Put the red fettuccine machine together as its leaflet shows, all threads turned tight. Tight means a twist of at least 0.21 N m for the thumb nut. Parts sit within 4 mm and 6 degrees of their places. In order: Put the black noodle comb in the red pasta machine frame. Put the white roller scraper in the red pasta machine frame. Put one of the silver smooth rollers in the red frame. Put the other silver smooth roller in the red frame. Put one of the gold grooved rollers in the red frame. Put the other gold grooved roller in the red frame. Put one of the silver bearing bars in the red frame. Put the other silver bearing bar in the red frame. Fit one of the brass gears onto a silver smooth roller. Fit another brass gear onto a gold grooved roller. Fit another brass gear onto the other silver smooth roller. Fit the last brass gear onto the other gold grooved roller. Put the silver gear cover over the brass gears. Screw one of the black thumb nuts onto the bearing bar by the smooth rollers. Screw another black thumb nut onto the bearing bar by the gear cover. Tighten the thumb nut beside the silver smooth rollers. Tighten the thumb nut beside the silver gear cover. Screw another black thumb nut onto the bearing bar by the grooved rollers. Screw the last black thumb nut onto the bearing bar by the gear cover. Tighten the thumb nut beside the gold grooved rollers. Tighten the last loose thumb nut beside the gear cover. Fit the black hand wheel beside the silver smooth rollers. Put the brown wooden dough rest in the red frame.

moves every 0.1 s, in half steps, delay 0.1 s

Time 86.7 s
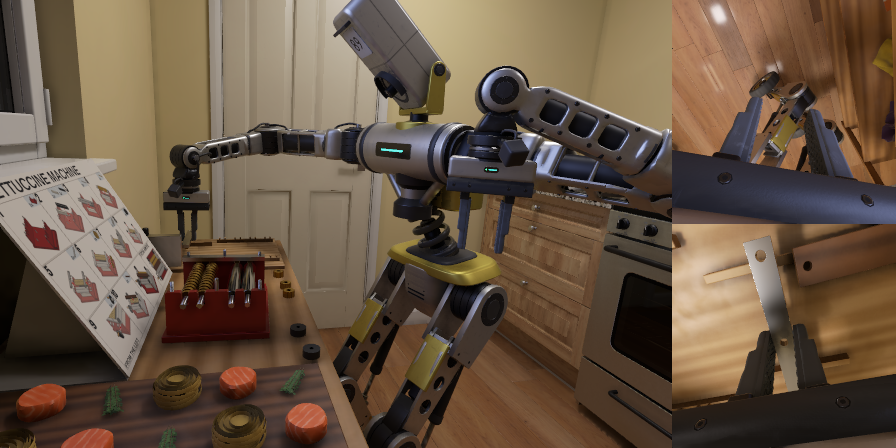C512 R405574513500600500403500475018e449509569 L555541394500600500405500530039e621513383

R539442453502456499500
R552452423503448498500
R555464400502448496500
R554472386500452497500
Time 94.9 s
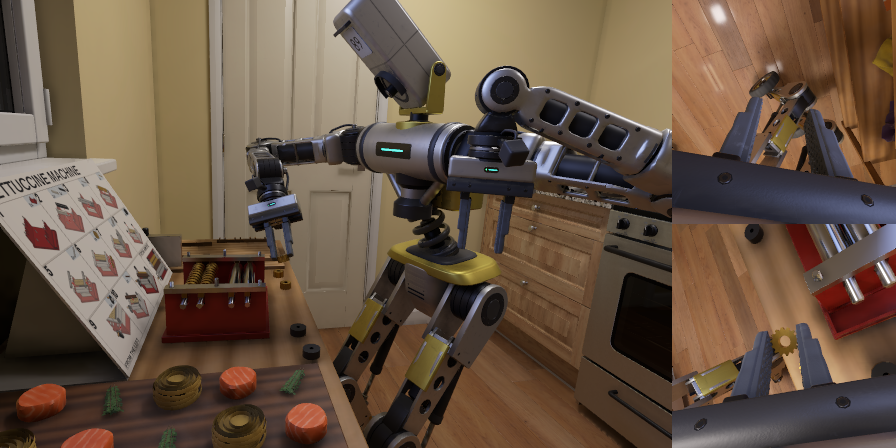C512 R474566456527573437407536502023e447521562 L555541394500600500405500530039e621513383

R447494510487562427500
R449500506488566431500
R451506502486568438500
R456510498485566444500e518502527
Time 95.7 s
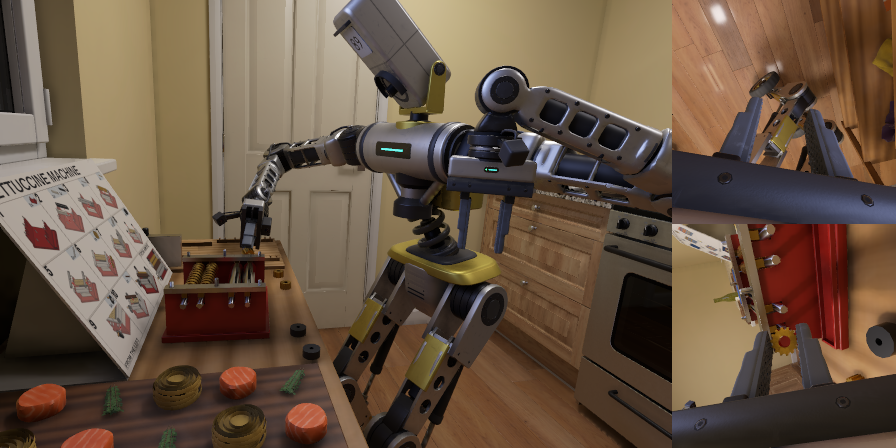C512 R455566459505535407489593534023e456523578 L555541394500600500405500530039e621513383

R478516494484544469500
R483520491477548467500
R489516488476540468500
R494508489479528473500
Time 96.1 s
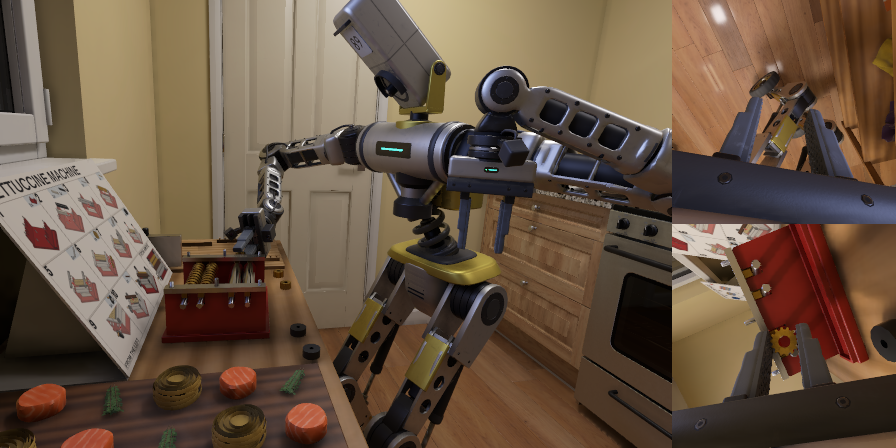C512 R452569457483523404519596520023e454524574 L555541394500600500405500530039e621513383

R498502491485514484500
hold
hold
hold
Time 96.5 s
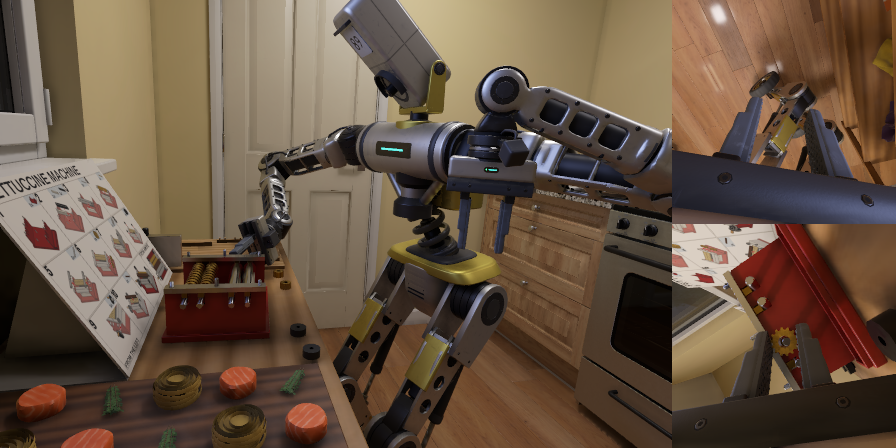C512 R451570455473516405534594506023e454530571 L555541394500600500405500530039e621513383

R502500493
R504500485503500500500
R506500478e485500474
R506498475
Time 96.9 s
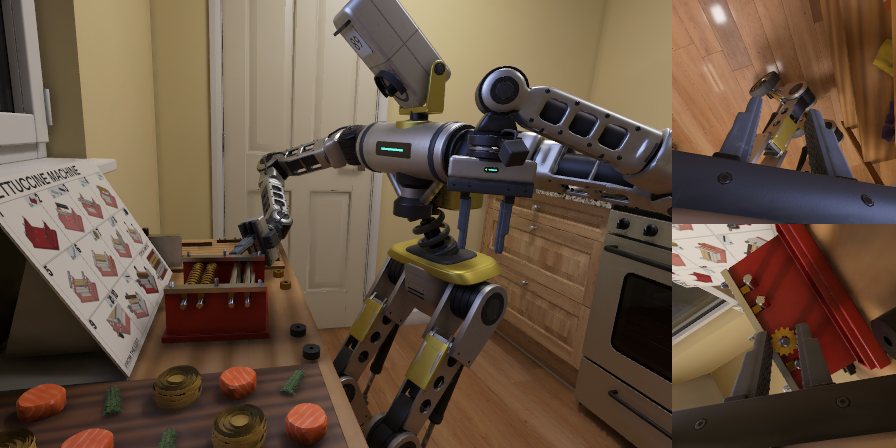C512 R452570453473517405533594507023e453531570 L555541394500600500405500530039e621513383

R505498476
R503500480
R502500489
hold
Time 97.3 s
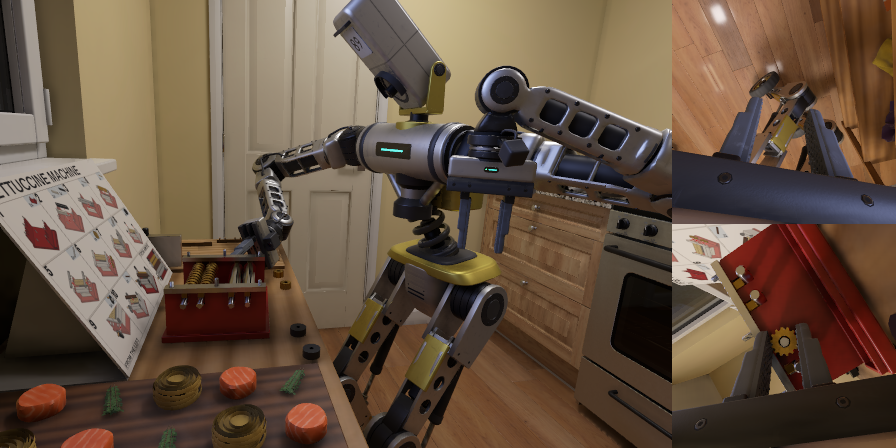C512 R453570448473517405533594507023e451531565 L555541394500600500405500530039e621513383

hold
R500500500500502500510
R500500500500502500506
hold
hold
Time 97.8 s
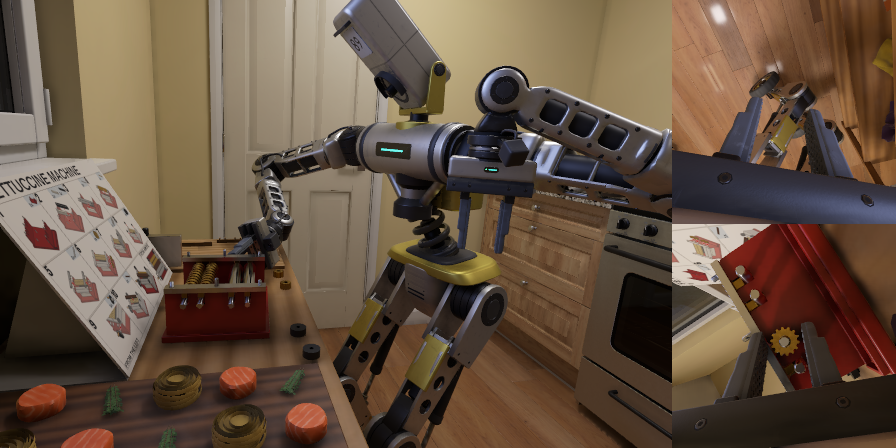C512 R453570448472517405533594507029e450532564 L555541394500600500405500530039e621513383

R501500502
R506496518
R507494535501496502500
R493494540515484519500
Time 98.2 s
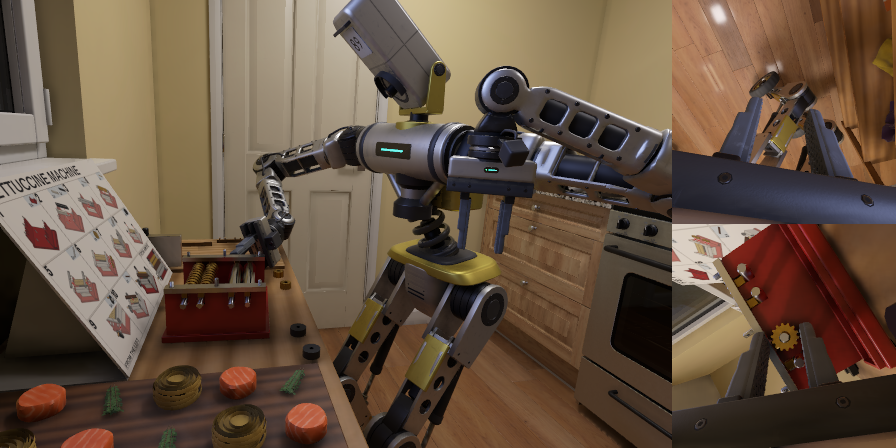C512 R453569451473517405533594507029e451531565 L555541394500600500405500530039e621513383

R475494537528472537500
R464494532531464544500
R463498531528460544500
R463500531527460545507
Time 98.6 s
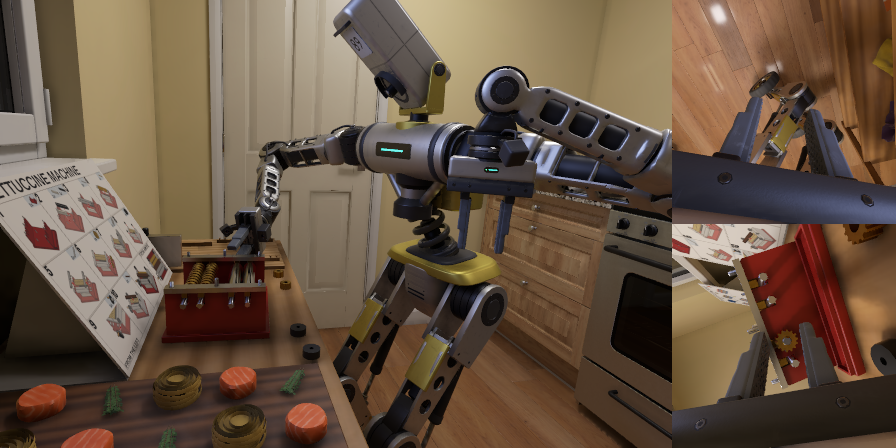C512 R448568458487529405504596529029e454522575 L555541394500600500405500530039e621513383

R466504531528460549500
R469506531527460555500
R470508530527456562500e507502510
R470512530529452571500
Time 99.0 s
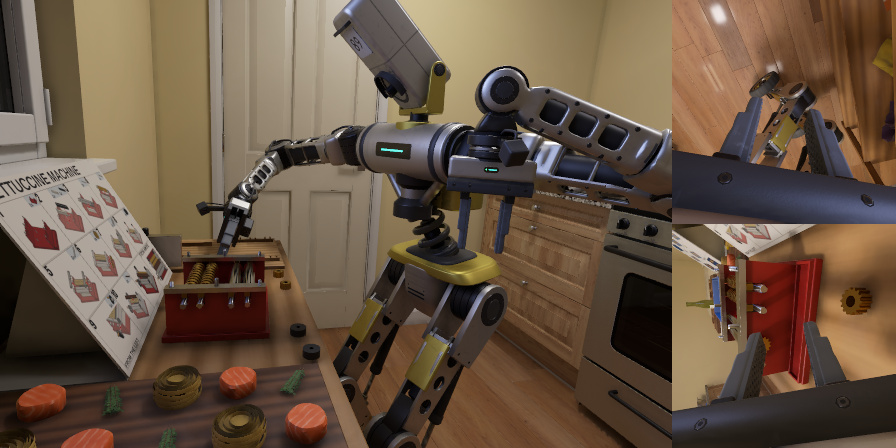C512 R441569465501545411457581541036e457521580 L555541394500600500405500530039e621513383

R473516528531454574500
R475520524533456573500
R481524515532458569500
R485528506532460561500
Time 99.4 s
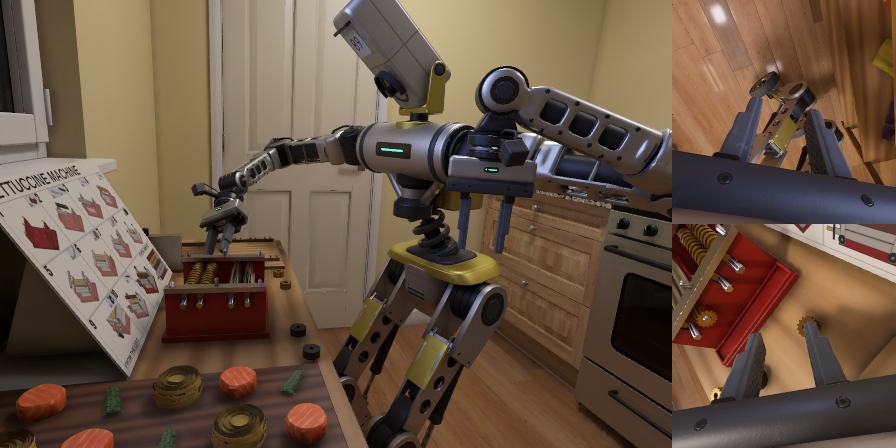C512 R435573471499565424412534531036e456520580 L555541394500600500405500530039e621513383

R490526500527466545500
R495520496520472530500
R498510497511482517500
hold
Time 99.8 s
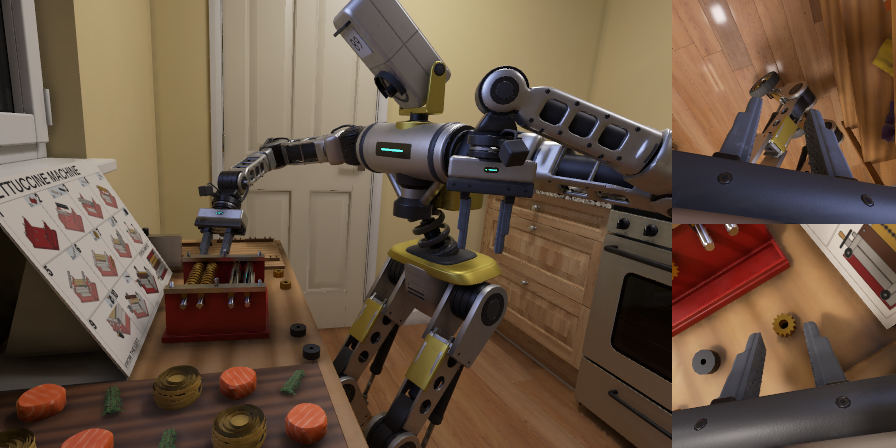C512 R433577471494576436401501511036e453520575 L555541394500600500405500530039e621513383

hold
hold
hold
R502512489
R501524479
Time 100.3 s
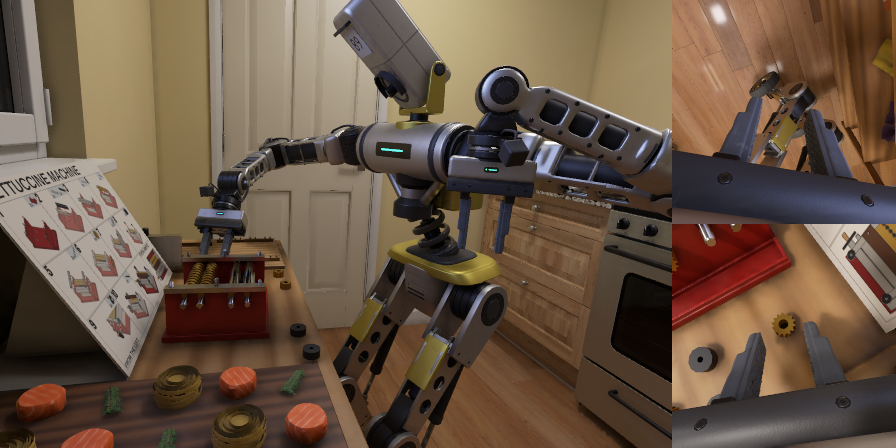C512 R433578470493577436401500510036e453520574 L555541394500600500405500530039e621513383

R499528476
R497524480
R499518486
R500512493
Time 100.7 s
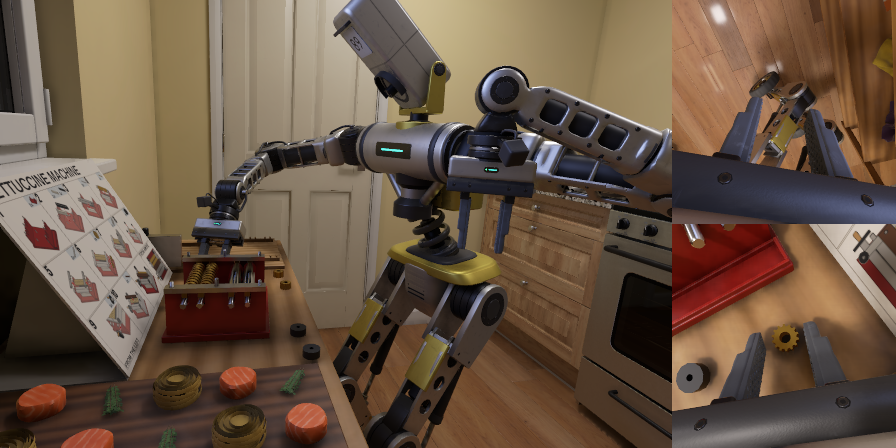C512 R433583466494577436401500510036e451523570 L555541394500600500405500530039e621513383

hold
hold
R499500498500500500464
hold
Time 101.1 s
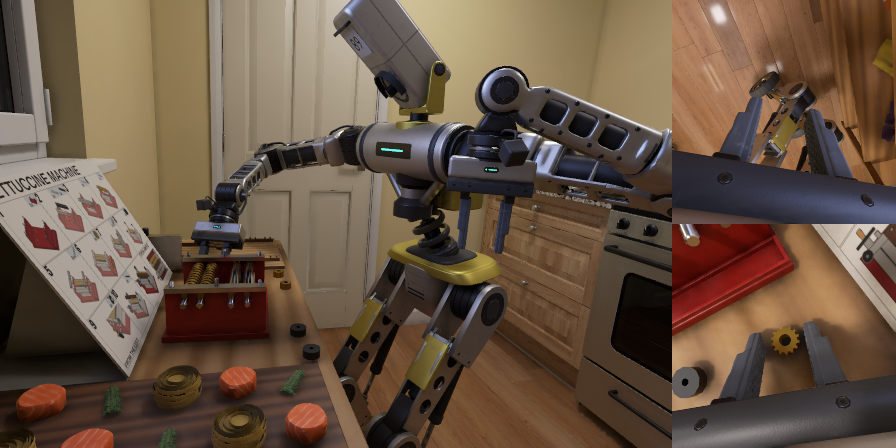C512 R433584465494577436401500510036e450524569 L555541394500600500405500530039e621513383

hold
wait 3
R500484500
R500468500
R500454500
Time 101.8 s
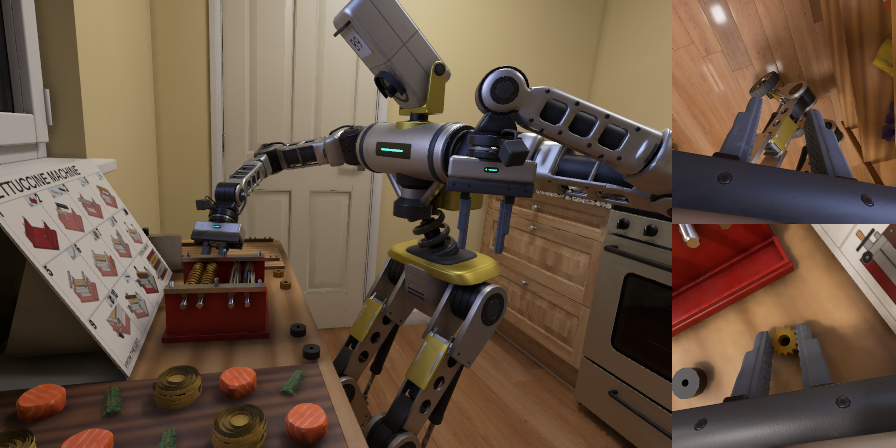C512 R433583465494577436401500510023e450524569 L555541394500600500405500530039e621513383

R503448498498502497500
R510446487483514481500e504484512
R520450477468524461500
R524456472459528443500
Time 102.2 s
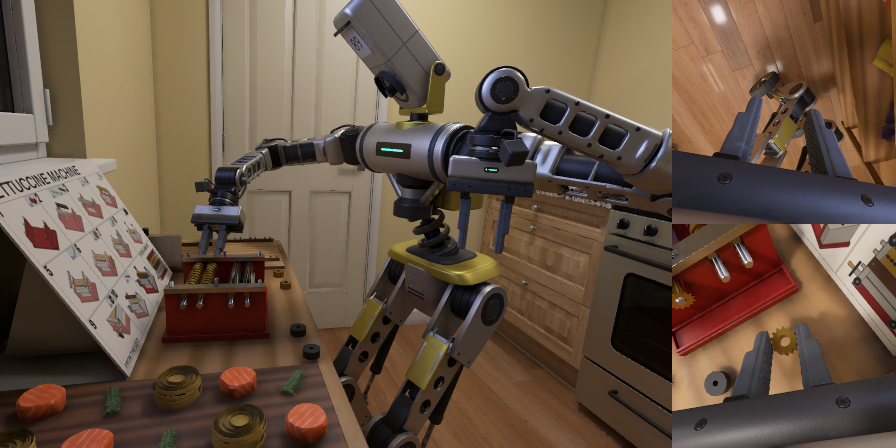C512 R434572464495574432401507514023e451520571 L555541394500600500405500530039e621513383

R525462471455530434500
R516474475458538429500
R508486481463544428500
R504496485471542439500
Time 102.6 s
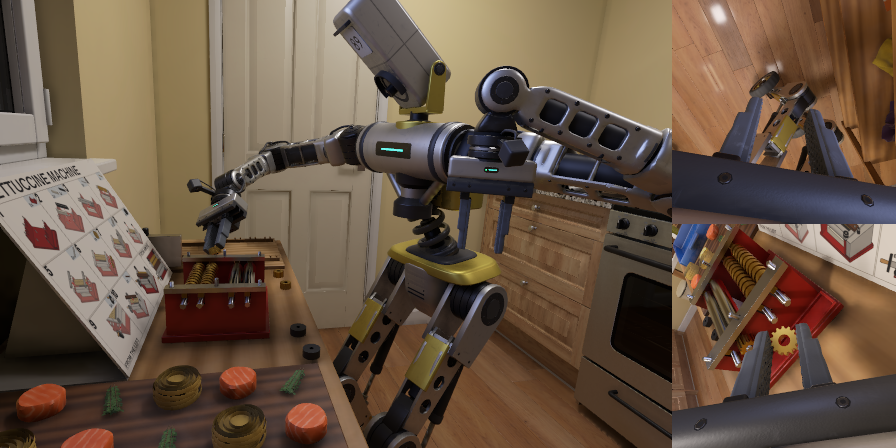C512 R439564458505549413422556527023e454524574 L555541394500600500405500530039e621513383

R503502490478538454500
R502504493483536461500
R502504493480540460500
R500510493475548457500e483486478
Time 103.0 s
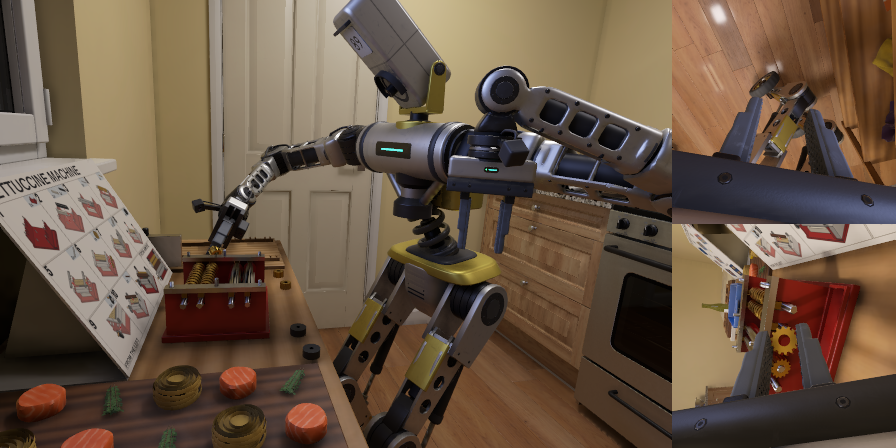C512 R439564455494532406459586532023e454524575 L555541394500600500405500530039e621513383

R495520496472556456500
R499526498471556459500
R502520496471548465500
R502512493471534472500
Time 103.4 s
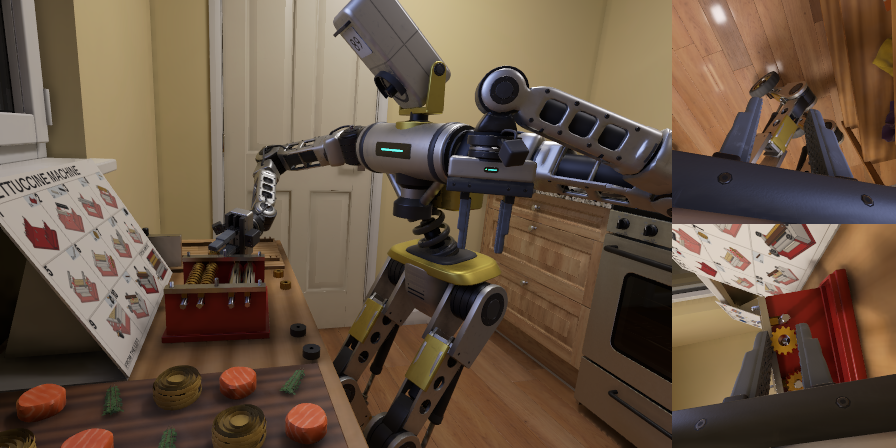C512 R439569454462518409504598518023e452530568 L555541394500600500405500530039e621513383

R501504494477520483500
R500500497488510491500
hold
hold
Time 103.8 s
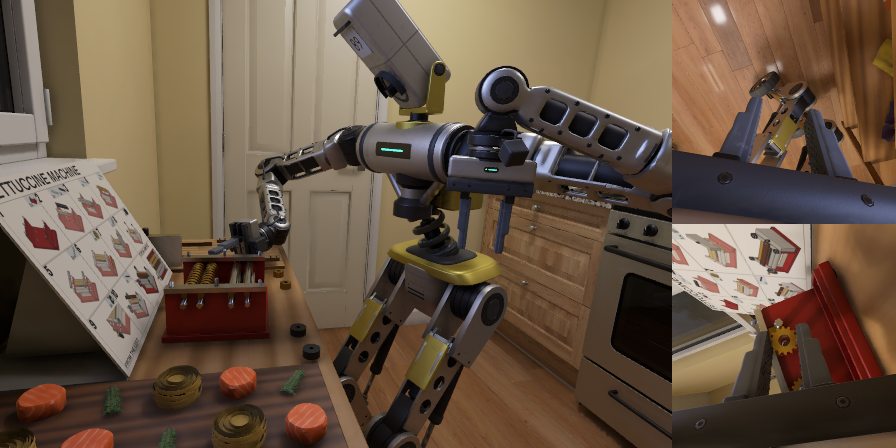C512 R440570453452512413517598504023e452534566 L555541394500600500405500530039e621513383

hold
R501500492
R504500482500498503500
R506500475
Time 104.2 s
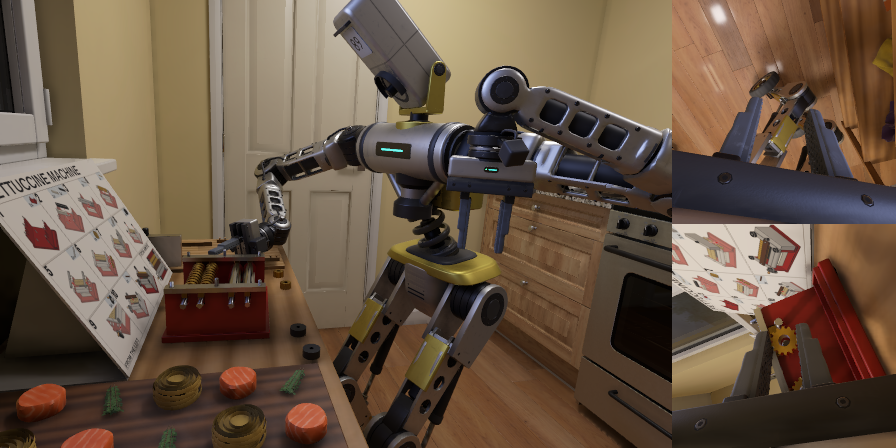C512 R440570452452511413517598504023e452535565 L555541394500600500405500530039e621513383

R505500474500500500500e491504472
R505500476e491502474
R503500480e494504479
R502500489
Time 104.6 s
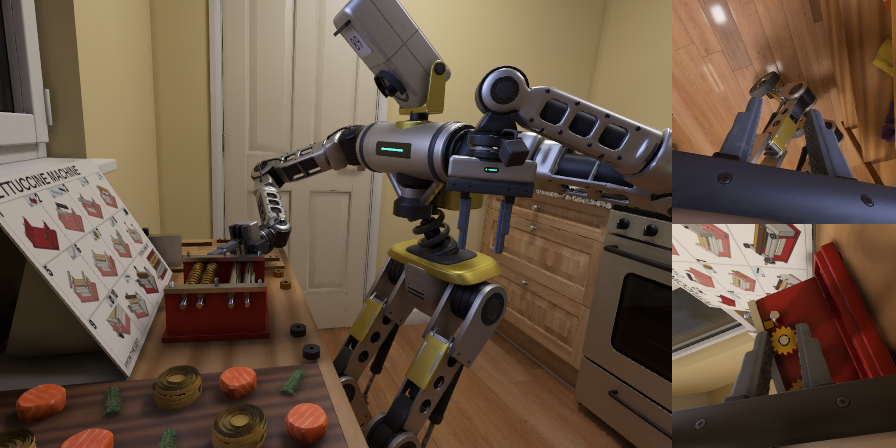C512 R441570447452511413517599503023e451536560 L555541394500600500405500530039e621513383

R500500497
hold
hold
R500500497500500500510
R500500497500500500506
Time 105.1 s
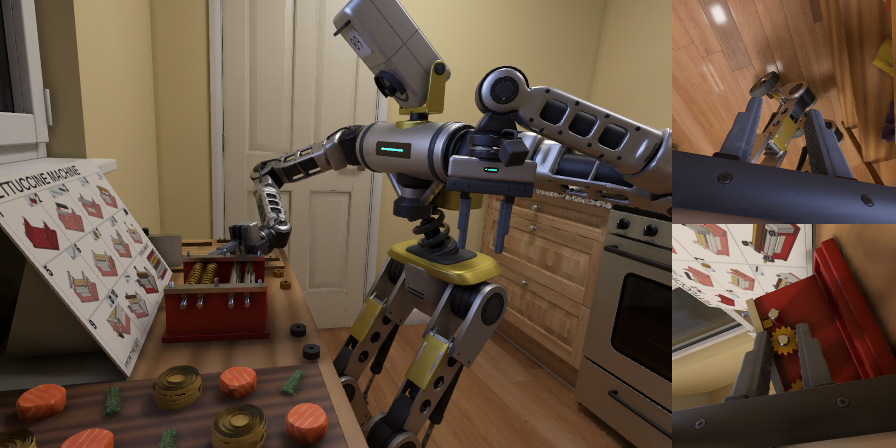C512 R441570446452511413517599503024e450536559 L555541394500600500405500530039e621513383

hold
R500502500
R504500509
R514498525
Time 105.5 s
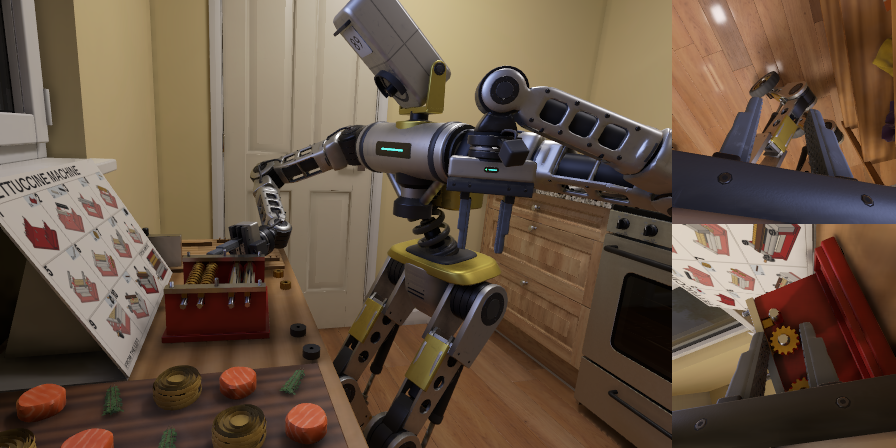C512 R441570446452511413517599503029e450536558 L555541394500600500405500530039e621513383

R519496535511502504500
R519496535533504510500
R521500531552504516500
R530506530565502516500e474450479
